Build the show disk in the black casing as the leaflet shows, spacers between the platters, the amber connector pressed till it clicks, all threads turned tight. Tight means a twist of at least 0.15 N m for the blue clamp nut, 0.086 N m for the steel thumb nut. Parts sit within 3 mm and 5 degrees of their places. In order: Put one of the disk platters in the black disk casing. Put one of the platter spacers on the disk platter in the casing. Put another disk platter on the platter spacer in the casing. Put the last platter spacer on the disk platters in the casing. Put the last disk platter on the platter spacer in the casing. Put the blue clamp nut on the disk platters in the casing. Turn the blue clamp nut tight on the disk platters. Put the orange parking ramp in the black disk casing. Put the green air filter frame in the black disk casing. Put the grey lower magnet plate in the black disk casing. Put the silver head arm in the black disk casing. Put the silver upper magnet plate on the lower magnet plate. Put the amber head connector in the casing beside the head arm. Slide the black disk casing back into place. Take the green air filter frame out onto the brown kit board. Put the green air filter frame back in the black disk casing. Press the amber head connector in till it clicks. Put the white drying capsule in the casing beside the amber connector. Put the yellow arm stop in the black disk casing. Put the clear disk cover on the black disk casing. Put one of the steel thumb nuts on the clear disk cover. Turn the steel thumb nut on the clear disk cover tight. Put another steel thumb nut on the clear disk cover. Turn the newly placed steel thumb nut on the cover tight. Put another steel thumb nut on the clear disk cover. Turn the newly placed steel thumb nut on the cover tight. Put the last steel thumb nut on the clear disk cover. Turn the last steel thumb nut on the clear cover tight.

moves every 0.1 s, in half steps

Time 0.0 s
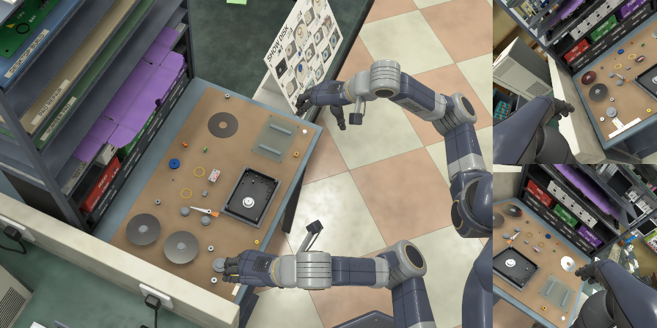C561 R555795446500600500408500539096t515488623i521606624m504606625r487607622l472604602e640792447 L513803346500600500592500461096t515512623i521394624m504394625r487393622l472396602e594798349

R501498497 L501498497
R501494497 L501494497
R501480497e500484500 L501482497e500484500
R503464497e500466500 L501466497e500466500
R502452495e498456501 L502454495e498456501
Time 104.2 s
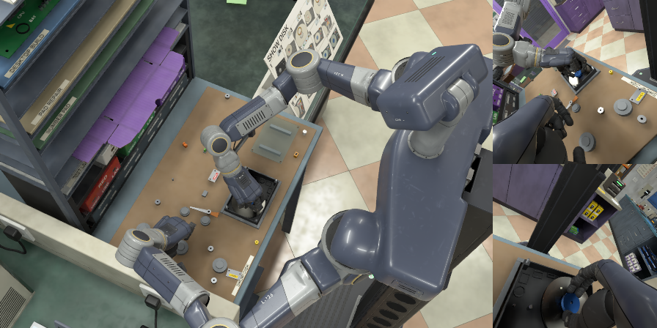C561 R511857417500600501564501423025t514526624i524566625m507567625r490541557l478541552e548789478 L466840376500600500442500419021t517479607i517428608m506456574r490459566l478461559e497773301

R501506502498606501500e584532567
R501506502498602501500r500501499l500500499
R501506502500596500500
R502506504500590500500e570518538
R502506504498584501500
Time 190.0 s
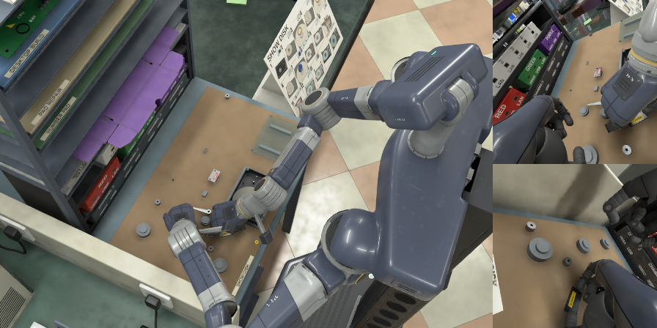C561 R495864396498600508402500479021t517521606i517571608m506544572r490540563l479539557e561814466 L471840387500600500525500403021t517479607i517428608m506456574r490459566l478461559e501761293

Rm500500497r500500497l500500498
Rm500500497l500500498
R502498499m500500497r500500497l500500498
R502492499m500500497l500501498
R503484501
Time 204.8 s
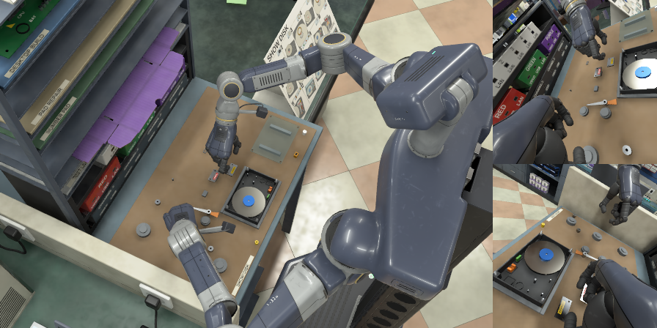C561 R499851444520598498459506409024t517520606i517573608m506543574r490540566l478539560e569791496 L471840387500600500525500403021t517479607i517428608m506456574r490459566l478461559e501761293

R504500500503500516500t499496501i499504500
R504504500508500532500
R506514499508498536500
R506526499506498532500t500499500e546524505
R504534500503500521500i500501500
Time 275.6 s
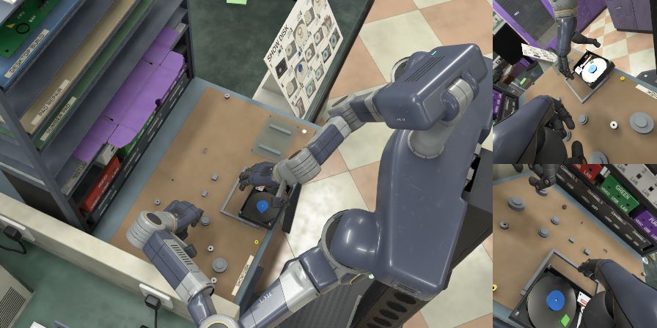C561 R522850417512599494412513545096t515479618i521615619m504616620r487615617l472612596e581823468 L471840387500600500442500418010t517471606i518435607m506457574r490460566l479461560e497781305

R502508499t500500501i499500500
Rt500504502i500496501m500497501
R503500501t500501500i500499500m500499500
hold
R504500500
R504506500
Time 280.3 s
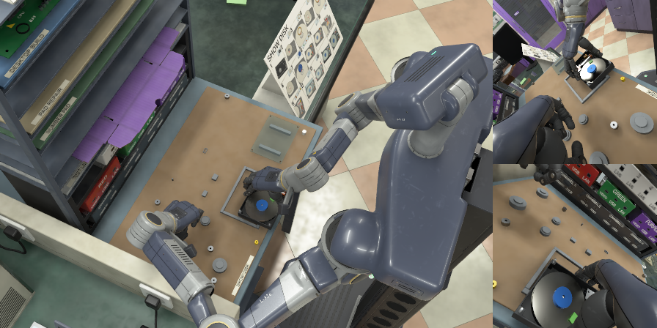C561 R522855417502600497410503544096t515490624i521603625m503602626r487602622l472599605e586824471 L471840387500600500442500418010t517471606i518435607m506457574r490460566l479461560e497781305

R490496507503498505500
R488494508
R488494508502498504500
R488496508502498504500
R488498508502498504500
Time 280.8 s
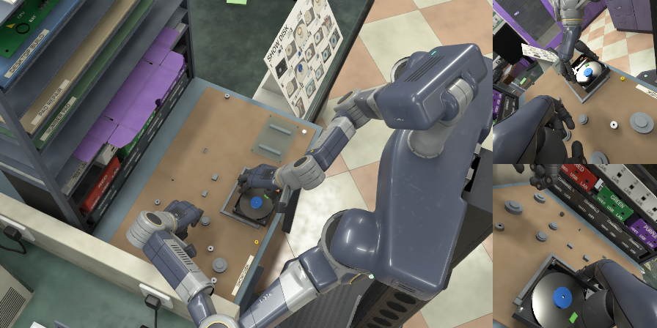C561 R518854419498600499409499542096t515490624i521603625m503603626r487603622l472599605e586823472 L471840387500600500442500418010t517471606i518435607m506457574r490460566l479461560e497781305

R488496508t499533503m501491500r501496501
R488496508501500502500
R488498508501500502500
R488498508
R490496507e490492507
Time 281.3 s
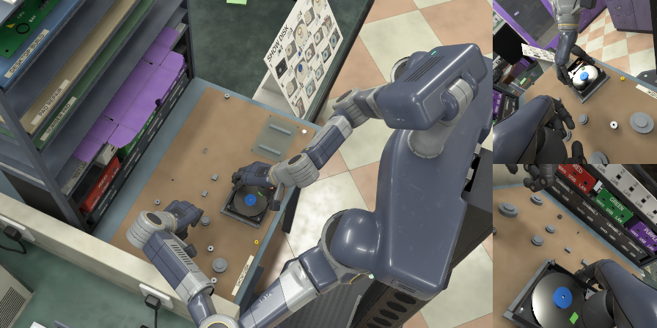C561 R514855421498600499409498542096t515490624i521603625m504603626r488603622l472599605e585822473 L471840387500600500442500418010t517471606i518435607m506457574r490460566l479461560e497781305

R490496507501500502500
hold
R501496502
hold
hold
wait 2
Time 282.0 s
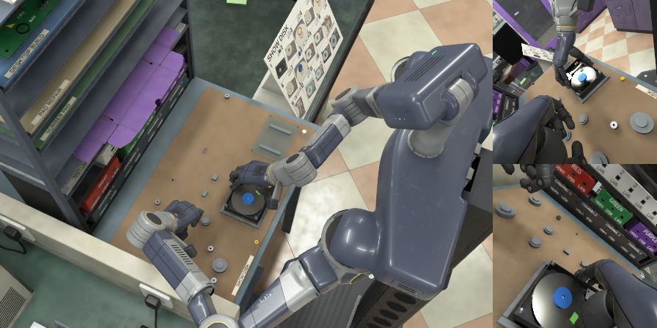C561 R512854422497600500409497542096t515491624i521603625m504603626r488603622l472599605e584821473 L471840387500600500442500418010t517471606i518435607m506457574r490460566l479461560e497781305

R504500500499500503500
R504502500495500504500
R505502502495500504500
R505502502498500505500
R503504501i500488503
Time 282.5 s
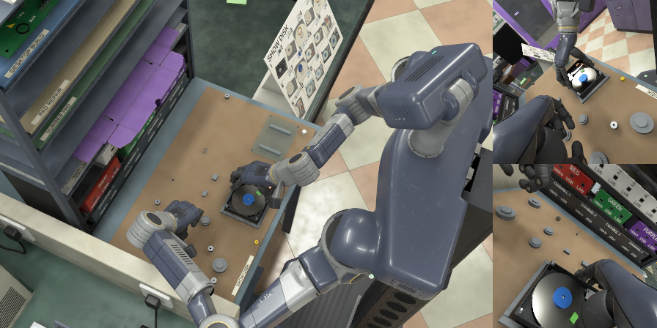C561 R513856422494600497409495542096t514491624i521603625m504603626r488603622l472599605e586821475 L471840387500600500442500418010t517471606i518435607m506457574r490460566l479461560e497781305

R503504501499500503500
R503504501
R504504500498500501500
R504506500498500501500
R504508500498500501500
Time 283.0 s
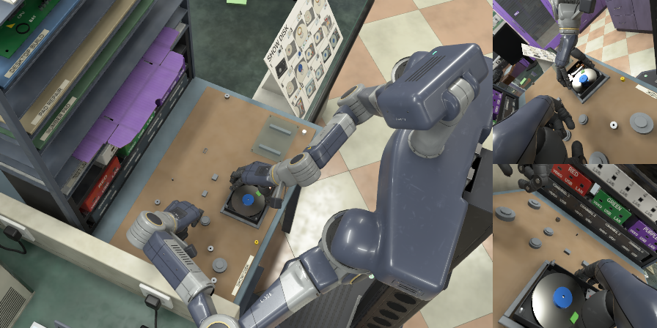C561 R513857422491600496410494542096t515491624i521603625m504603625r488603622l472599605e588821475 L471840387500600500442500418010t517471606i518435607m506457574r490460566l479461560e497781305

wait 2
R503504501
R503500501
R503498501
R503496501
R504494498
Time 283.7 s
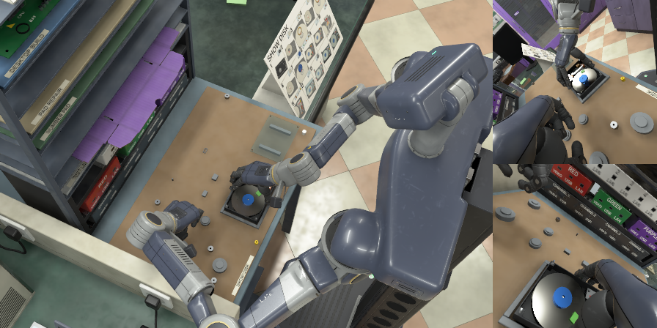C561 R513856422492600496410494542096t515491624i521603625m504603625r488603622l472599605e588821475 L471840387500600500442500418010t517471606i518435607m506457574r490460566l479461560e497781306

hold
R501496497
hold
R502498499
R504500498
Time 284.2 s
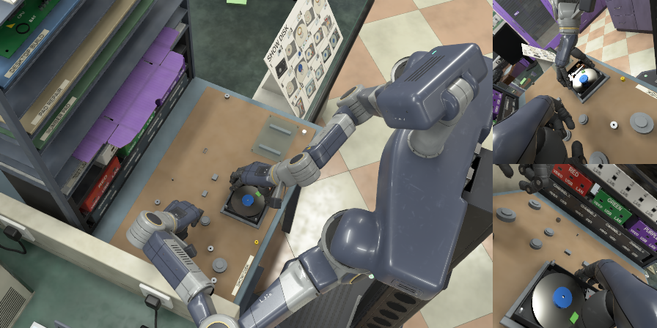C561 R513856421492600496410494542096t515491624i521603625m504603625r488604622l472599605e588821475 L471840387500600500442500418010t517471606i518435607m506457574r490460566l479461560e497781305

R504502500
R503502501
R503502501t501532504m501490501r499495501
hold
R503500501
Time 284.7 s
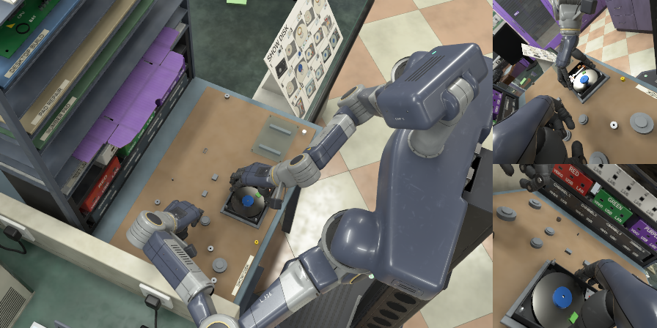C561 R513857421491600496410494542096t515491624i521603625m504603626r487603622l472599605e588821475 L471840387500600500442500418010t517471606i518435607m506457574r490460566l479461560e497781305

hold
hold
R502504499t500516503i500494501m500495500r500497501
Rt499500500i500501500m500500501r500500501
Rt500499500i500502500m500502500r500502500l500501499
Rt500498499i500503499m500503499r500503499l500502499
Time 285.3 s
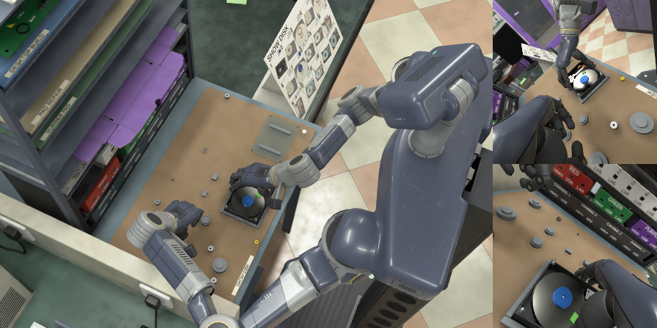C561 R512858421491600496410494542096t514488623i521605624m504605626r487605622l472599605e588822475 L471840387500600500442500418010t517471606i518435607m506457574r490460566l479461560e497781306

Rt500498499i500504498m500504498r500504498l500504498
Rt501492496i500508496m500508496r500508496l500510494
Rt501492496l500509494
Rt500495497i500504498
Rt500499499
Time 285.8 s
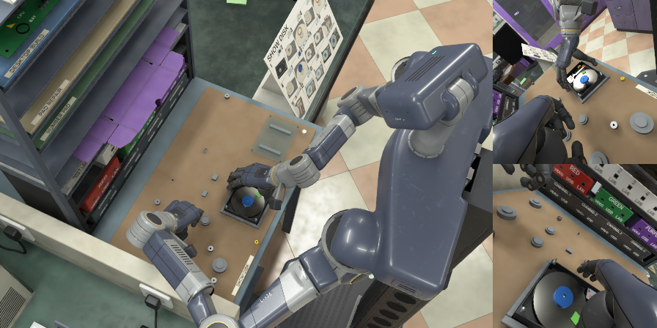C561 R512858421492600496410494542096t515481619i521613621m504613622r487613618l473607600e588822475 L471840387500600500442500418010t517471606i518435607m506457574r490460566l479461560e497781305

hold
R503494501
R503488501
R503480501
R504476500
R503466501
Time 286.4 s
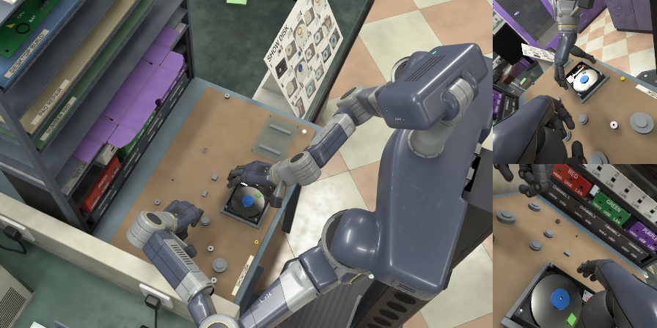C561 R513854421492600496410494542096t515481619i521613621m504613622r487613618l473607600e587822474 L471840387500600500442500418010t517471606i518435607m506457574r490460566l479461560e497781305

R503454501
R502452499e478496501
R502462499
R501476502
R503490501
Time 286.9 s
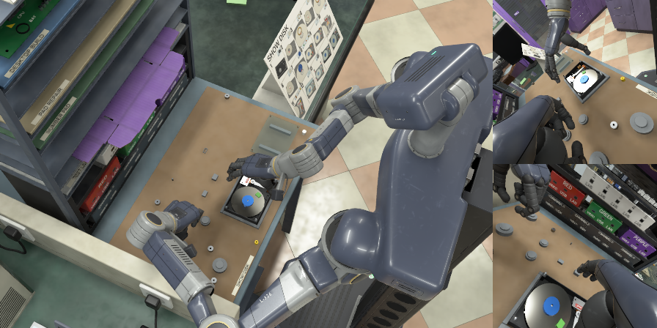C561 R513844421492600496410494542096t515481619i521613621m504613622r487613618l473608600e583821474 L471840387500600500442500418010t517471606i518435607m506457574r490460566l479461560e497781305

hold
hold
Rl499503498
Ri499499500m500493501r501499500
Rt500503502i497497502m500469498r500478503l500495503
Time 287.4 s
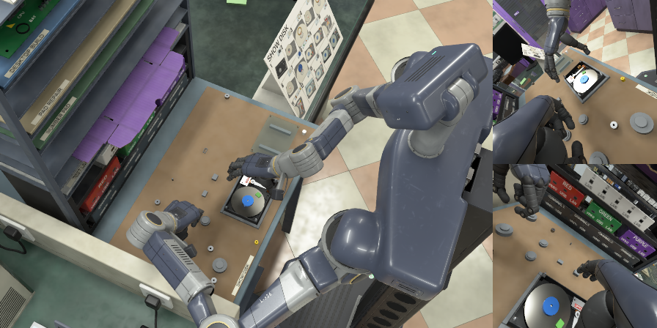C561 R513844421492600496410494542096t515481619i521612621m504612622r487613618l472610599e583821474 L471840387500600500442500418010t517471606i518435607m506457574r490460566l479461560e497781305

R503498501t500506503i495495502m501439476r501445491l502466508
Rt500507504i495494503m502442461r502432461l506435490
Ri497495502m500465458r502453450l506439462
Rt500502501m500488476r502481463l506466456
Rm501497493r501497486l502492473
